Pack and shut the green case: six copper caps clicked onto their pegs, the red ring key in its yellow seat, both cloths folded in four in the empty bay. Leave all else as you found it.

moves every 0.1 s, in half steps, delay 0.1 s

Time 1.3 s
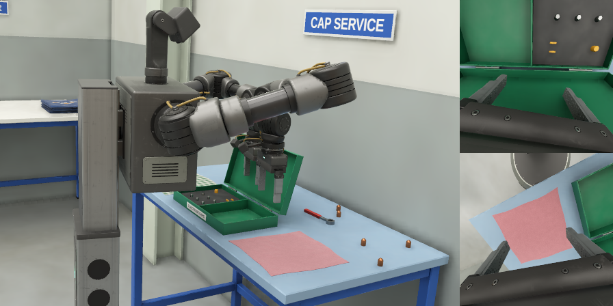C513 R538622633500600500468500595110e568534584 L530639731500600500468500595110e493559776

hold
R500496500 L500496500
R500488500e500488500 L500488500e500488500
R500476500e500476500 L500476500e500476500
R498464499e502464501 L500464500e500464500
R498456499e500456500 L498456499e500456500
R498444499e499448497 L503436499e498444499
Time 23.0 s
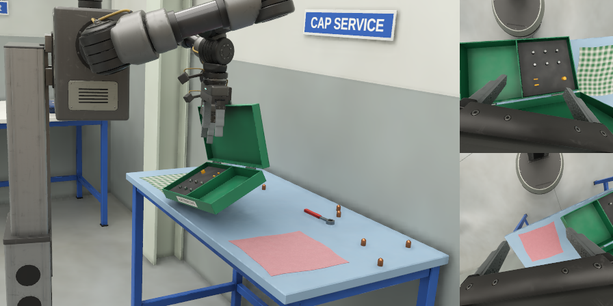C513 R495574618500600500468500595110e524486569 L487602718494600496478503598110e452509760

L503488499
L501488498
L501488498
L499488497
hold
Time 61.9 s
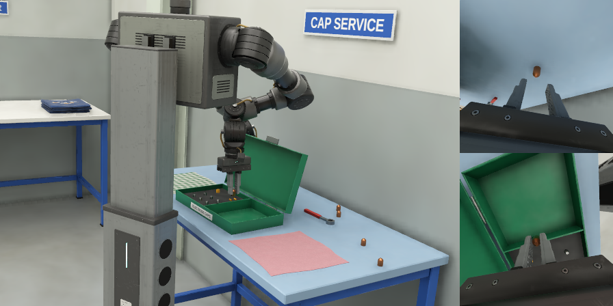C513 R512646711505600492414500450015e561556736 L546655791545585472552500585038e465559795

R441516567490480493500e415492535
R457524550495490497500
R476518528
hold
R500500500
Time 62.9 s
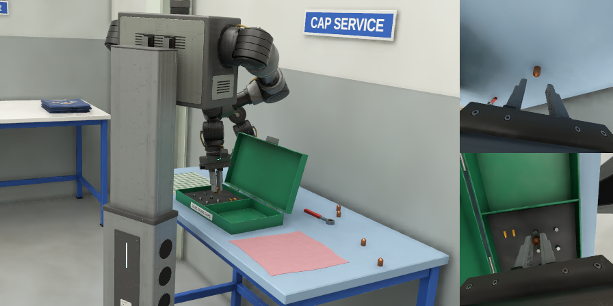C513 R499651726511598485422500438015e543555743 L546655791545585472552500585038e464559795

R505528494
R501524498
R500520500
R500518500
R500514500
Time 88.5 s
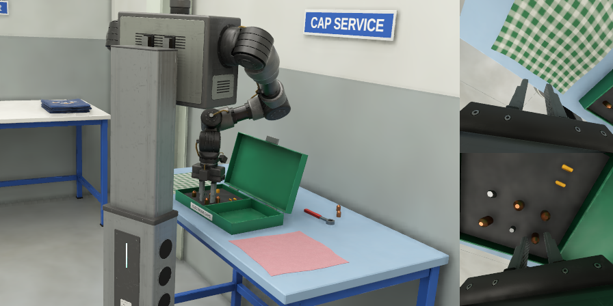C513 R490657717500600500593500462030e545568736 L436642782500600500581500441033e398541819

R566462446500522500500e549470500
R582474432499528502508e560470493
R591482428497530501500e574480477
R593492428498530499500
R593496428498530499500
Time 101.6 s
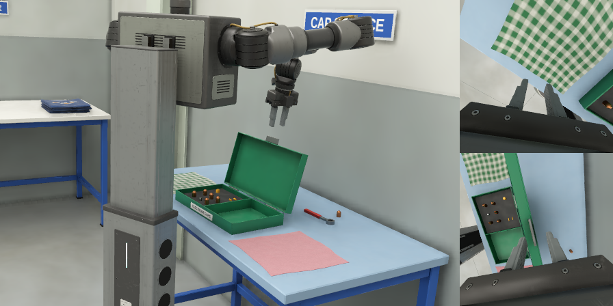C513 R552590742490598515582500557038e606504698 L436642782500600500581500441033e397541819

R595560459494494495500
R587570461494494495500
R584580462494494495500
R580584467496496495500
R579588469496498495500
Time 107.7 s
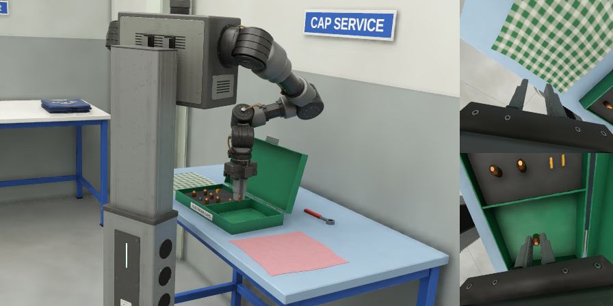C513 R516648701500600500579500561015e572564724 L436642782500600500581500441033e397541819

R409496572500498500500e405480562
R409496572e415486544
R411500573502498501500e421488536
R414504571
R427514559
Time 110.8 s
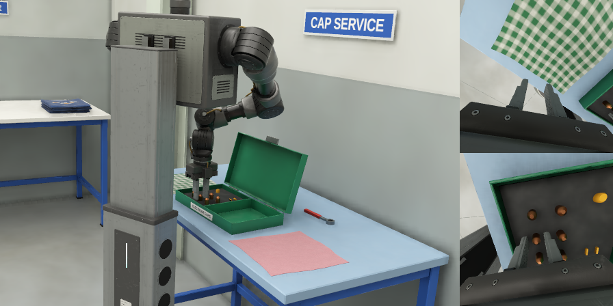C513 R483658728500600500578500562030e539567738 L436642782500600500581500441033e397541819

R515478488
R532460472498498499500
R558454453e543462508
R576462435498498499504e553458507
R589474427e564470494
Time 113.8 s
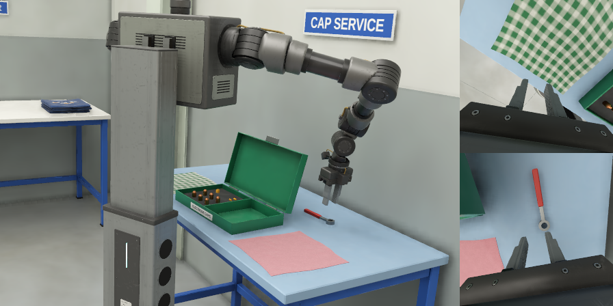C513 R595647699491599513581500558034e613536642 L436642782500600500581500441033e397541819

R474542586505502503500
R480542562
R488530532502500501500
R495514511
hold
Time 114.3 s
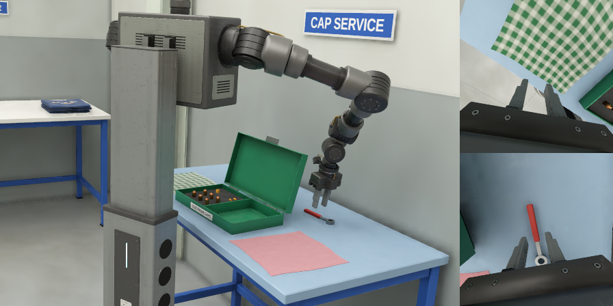C513 R590656715489598515582500557034e612545660 L436642782500600500581500441033e397541819

hold
hold
R499518497500504500496
R496536495500506500500
R496544495
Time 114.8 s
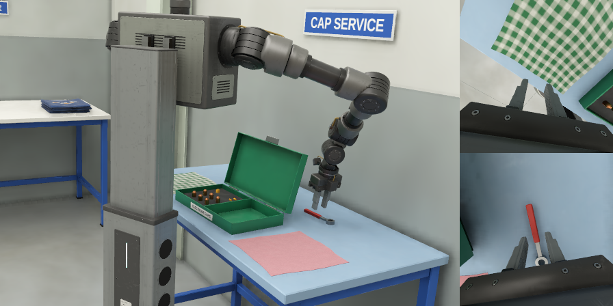C513 R590658714489598516583500556034e611546660 L436642782500600500581500441033e397541819

R499538497
R501526498
hold
hold
R500498500500500500470
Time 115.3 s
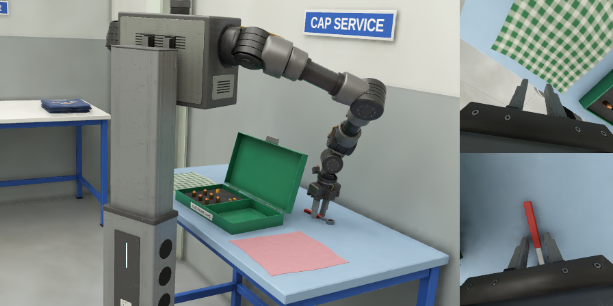C513 R589665714489598516584500555030e610551662 L436642782500600500581500442033e397541819

hold
hold
hold
hold
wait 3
R501472503500506500500
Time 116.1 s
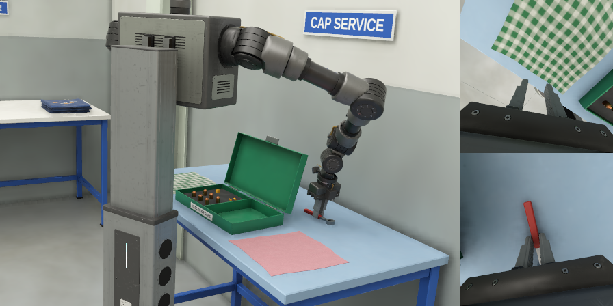C513 R589665714489598516584500555013e610551662 L436642782500600500581500441033e397541819

R503444508500512500500
R506424514500524500500
R507420517498534499500
R507418522498538499500e513456497
R507416526498540499500
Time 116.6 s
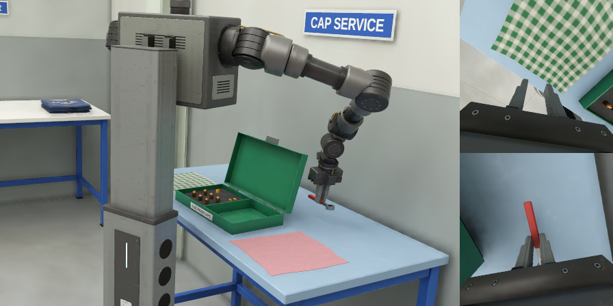C513 R590650717493598517592500538013e612544659 L436642782500600500581500441033e397541819

R504418527498540499500
R504418527498540499500
R502420526498540499500
R500418527499540502500
R494418529499540502500
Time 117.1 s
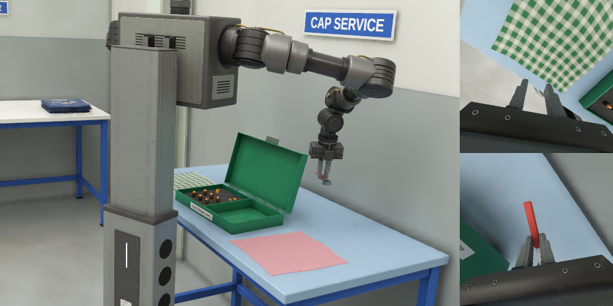C513 R592629723500598518600500505013e614535660 L436642782500600500581500441033e397541819

R493418528497542501500
R488420528498540499500
R482420527498540499500e501452546
R475420523500540500500e499436551
R469422520500540500500e492424559
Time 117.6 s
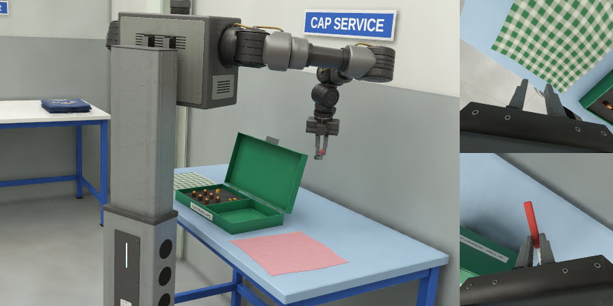C513 R589609730505599516595500470013e615525668 L436642782500600500581500441033e397541819

R460426517497540501500e487414565
R452430516497540501500e480408570
R444436512499542502500e474408568
R439440509499542502500e464404571
R432448506499540502500e455412576
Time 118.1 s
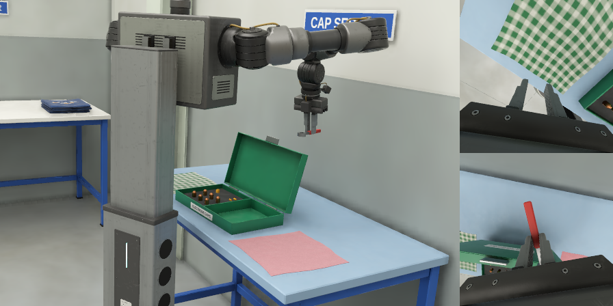C513 R578591734510599514579500439013e611504683 L436642782500600500581500441033e397541819

R427456503500540500500e446414580
R424464499500540500500e436422582
R420470499499540502500e432438580
R416480497499542502500e431454582
R414488496499542502500
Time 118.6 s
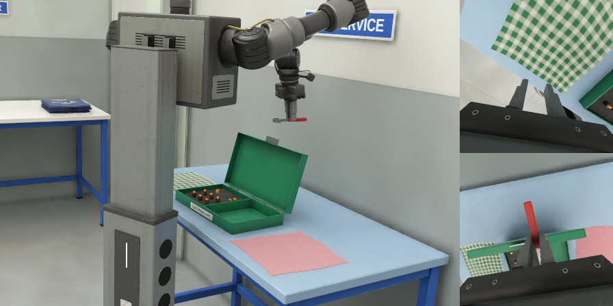C513 R559582734514599509553500415013e598484703 L436642782500600500581500441033e397541819

R417498496500540500500
R415506495500540500500
R416516497500540500500
R418526498499542502500
R422536498499540502500
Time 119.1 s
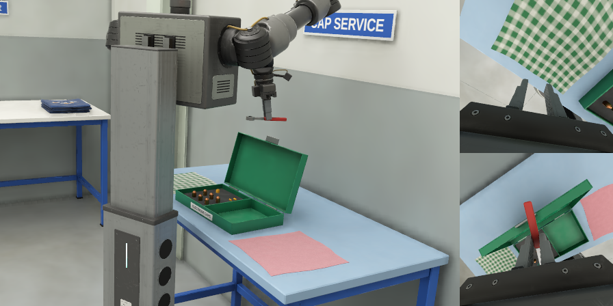C513 R538583733517599504521500402013e578479724 L436642782500600500581500441033e397541819

R427546498500540500500
R436554501500540500500e426546561
R443562502500542500500e437554553
R450568506500542500500
R456572507500540500500
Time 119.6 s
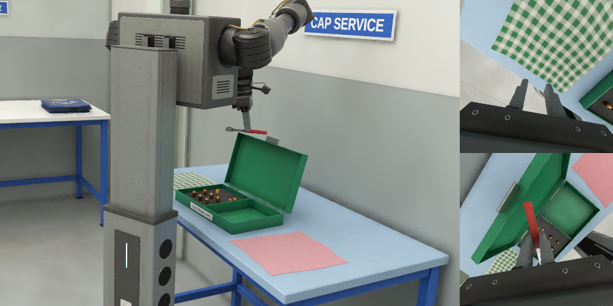C513 R522596734517599497485500401013e559489741 L436642782500600500581500442033e397541819

R464574509500540500500e471586530
R469576509500540500500e482592522
R473578509500540500500e483588516
R477580511501540498500e482578513
R478580511501540498500
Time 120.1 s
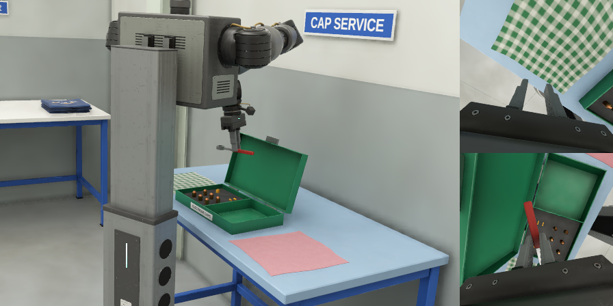C513 R513616736515598491452499412013e552510748 L436642782500600500581500441033e397541819

R481580511501540498500
R483582511500540500500
R486582511500540500500e507600486
R488586510500538500500e507600481
R491588509500532500500e497584483
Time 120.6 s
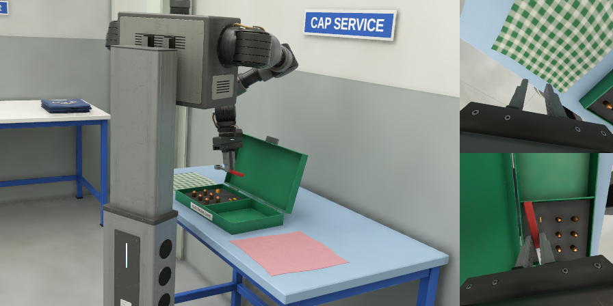C513 R509636739512598485425500434013e550531748 L436642782500600500581500441033e397541819

R493580510502522501500e493572483
R494568508e498572479
R498540504503504499500e502550483
hold
R500500500500500500500
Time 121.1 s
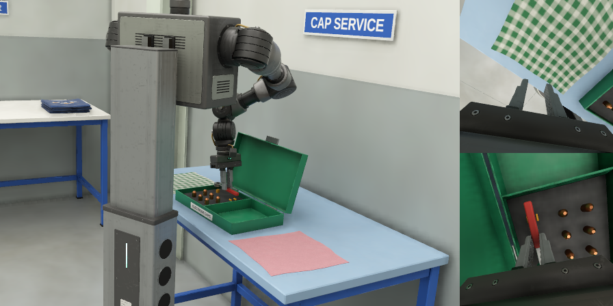C513 R508653741511598484417500445013e549550743 L436642782500600500581500441033e397541819

hold
hold
R500508500
R502516501
R503522499
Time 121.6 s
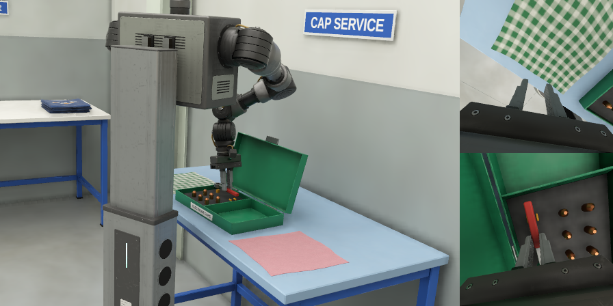C513 R508654741511598484417500445013e549551743 L436642782500600500581500441033e397541819

R503522499
R502522501
R500520500
R500514500
hold
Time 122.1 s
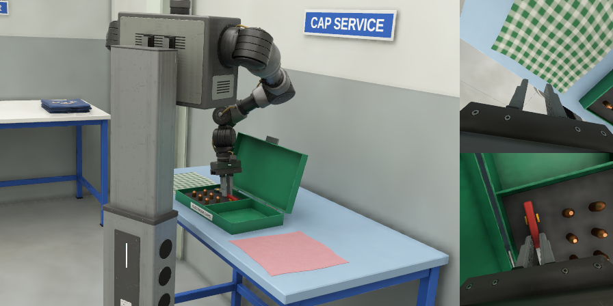C513 R508659741511598484417500445013e548555742 L436642782500600500581500441033e397541819

hold
R500504500500500500517
hold
hold
hold
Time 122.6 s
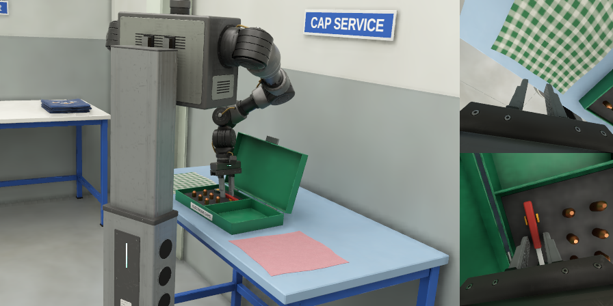C513 R508660741511598484417500445030e548555742 L436642782500600500581500442033e397541819

R500494500502500501500
R500472500507500504500
R499444502512500508500
R498418504515500510500
R497406505519500512500e550432503
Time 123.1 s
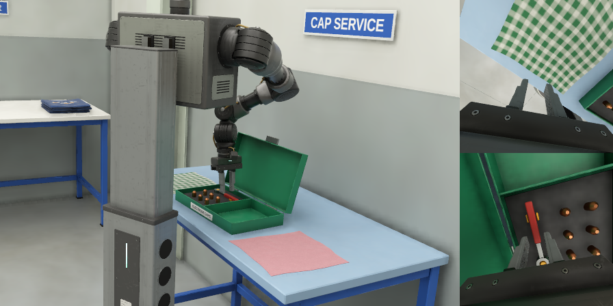C513 R508652741507599489417500445030e552552742 L436642782500600500581500441033e397541819

R498414504517500511500
R498430504513500509500
R497460501
hold
hold
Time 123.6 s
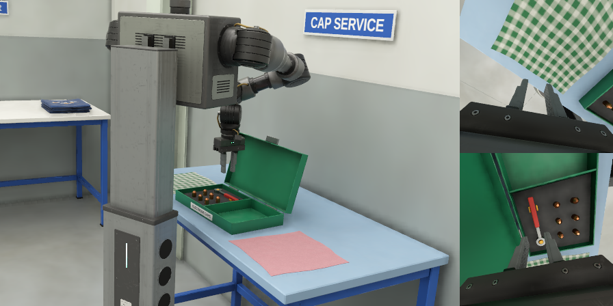C513 R507636742500600500417501445030e561539742 L436642782500600500581500441033e397541819

hold
R501500498 B497500497
B489500487
B478500472
B466501456
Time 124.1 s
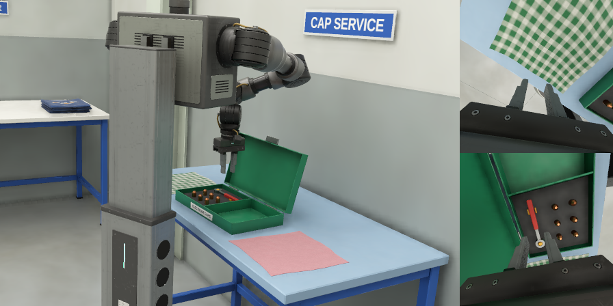C513 R507636739500600500416500446030e561539739 L436642781500600500580500440033e398541818

L500496491 B456502443
L502496492 B449503434
R499498493 B444504429
B440505425
B440505426
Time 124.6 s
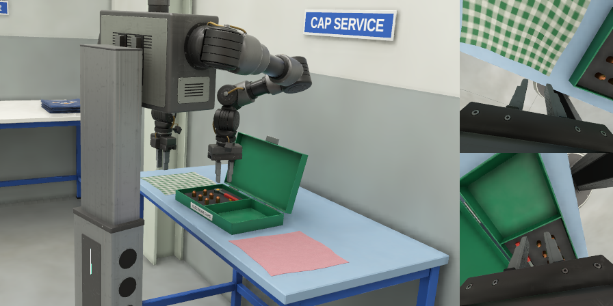C513 R503636704500600500406500467030e556539697 L444642761500600500564500423033e414541808

B440505429
B445504435
B452503443
B461503455
B471502466
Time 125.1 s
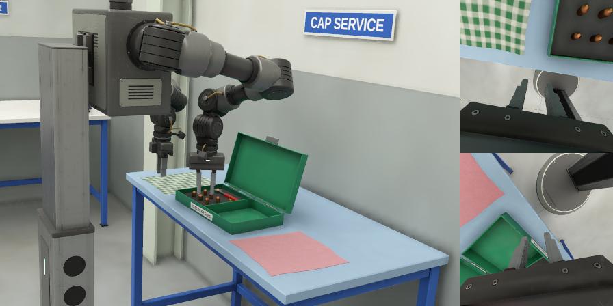C513 R489635669501600500400501491030e538539647 L446641738500600501543501410033e429541791

R504502506 B483501481
L500502504 B495501493
R504502506 B508501488
B523500471
R508502502 L509502500 B535499452
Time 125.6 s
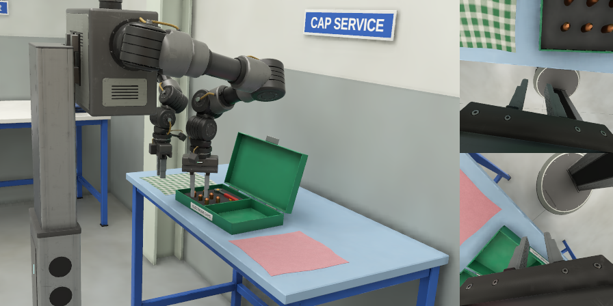C513 R487635663501600500400501498030e532539635 L448642735500600500537500407033e434541786

B543499440
B549498433
R503502495 B550498433
L498498499 B545498438
R494498499 L496498500 B536499449
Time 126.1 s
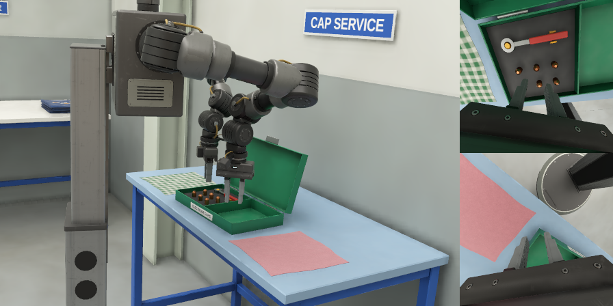C513 R516636653500600500402500520030e551539617 L494642732500600500516500401033e487541786

B525499465
B512500482
hold
R492496503 L490498502
hold
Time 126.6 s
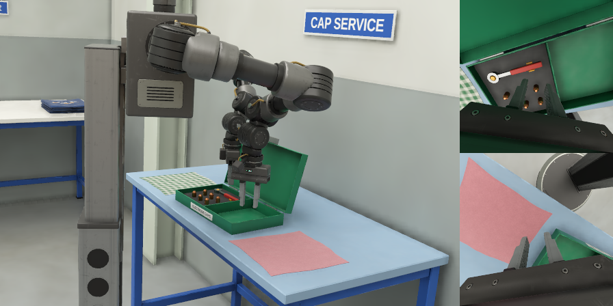C513 R524636647500600500404500528030e559539606 L509642728500600500507500400033e513541781

hold
hold
hold
hold
hold
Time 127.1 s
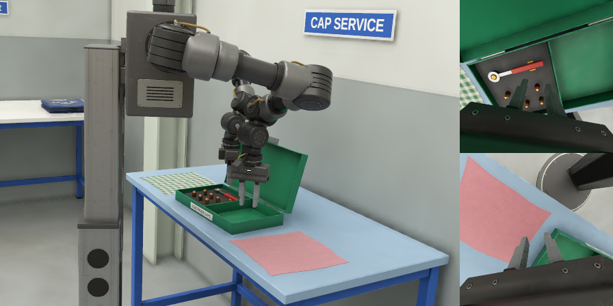C513 R524636648500600500404500528030e559539607 L509642728500600500507500400033e512541782

hold
hold
R522498487502492501500 L515496480500508500500
R547496475503484499500 L530494459500516500500
R571502458504476500500 L544498440500526500500
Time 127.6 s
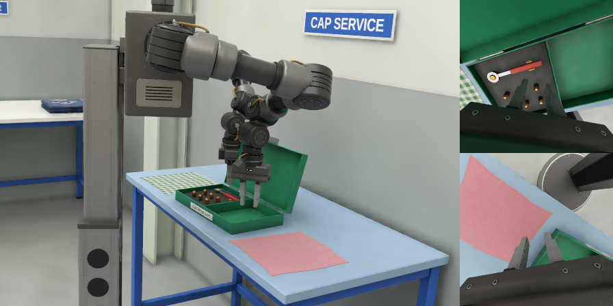C513 R526635647500600500403500525030e559538606 L510641726500600500504500400033e513541781

R585510449506470501500 L551506427500534500500
R594518447506466501500 L554510420500538500500
R595520450504464500500e507486420 L554512420500540500500
R597522460504464500500e503486441 L554512422499540502500
R600522468503466499500e501490462 L553510424498538499500
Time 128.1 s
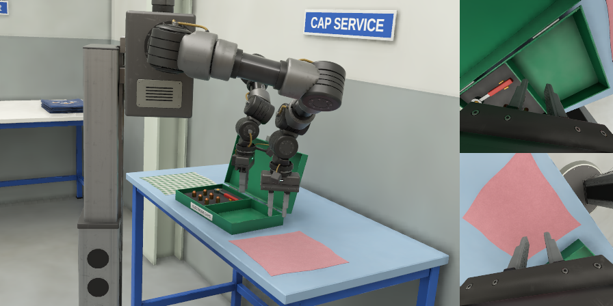C513 R548639635499600504400499498030e562535585 L523643708500600500474500403033e528543763

R603526474500468500500e500496482 L554508422498538499500
R602528476500468500500 L555508423500538500500
R603530479498470499500e496520507 L561508421500540500500e535494414
R600532480496470498500e494526520 L563508425498540499500e529492418
R599536481494472499500e494528542 L568510429498538499500
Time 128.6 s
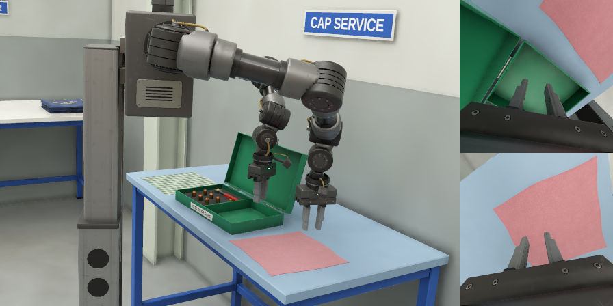C513 R573646629497600504404499471030e562535581 L537646689499600500444499417033e538543742

R594538483495474497500e492534550 L571510435498538499500
R576538487495480497500e487544547 L578512444498538499500
R555536490496488498500 L584514451500538500500
R530524495 L588520460500538500500
L586522468498536499500
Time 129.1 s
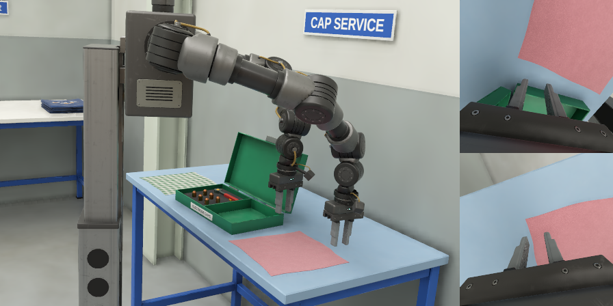C513 R592655625497600499411497455030e560545592 L556649674498600500420498440033e542542723

R500502500 L573528481498528499500
L552532491500518500500
L528524498
hold
L504500502
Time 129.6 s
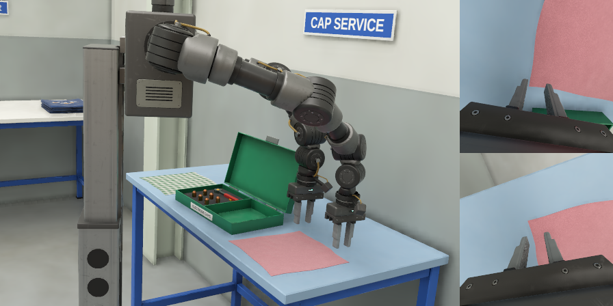C513 R593656625498600499411498455030e559546593 L570655670497600499411497455033e541546708

hold
hold
R500518496 L501520498
R501538494 L501538498498502499500
R500546496 L499546497e483544485
R501538498e481540515 L501538498e483540485
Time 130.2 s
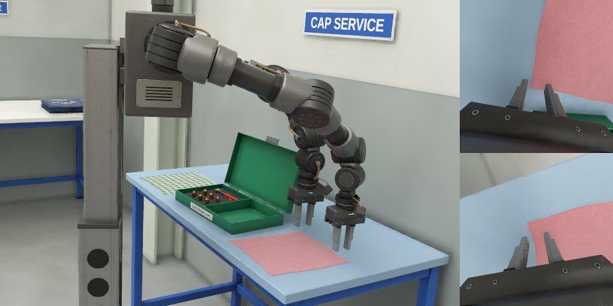C513 R593659624498600499411498455030e558549594 L570659670498600499410498456033e540549706

R501530498 L500530500
R498522499 L500522500501500498500
R500512500 L500512500
L498506499
hold
